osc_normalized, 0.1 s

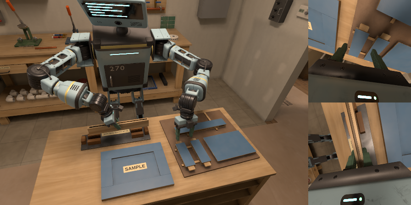R 447 -86 107, -6 39 -92, 100 -2 -8, 19. L 607 252 122, 22 -3 -98, -16 98 -7, 72. Base. Camera 1208 -77 869, -76 20 -62, 22 97 3

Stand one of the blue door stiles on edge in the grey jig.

[-0.005, -0.040, -0.040, -0.009, -0.032, 0.018, 1.00, 0.047, -0.009, -0.050, 0.027, 0.022, -0.045, -0.30, 0.000, 0.000, 0.000]
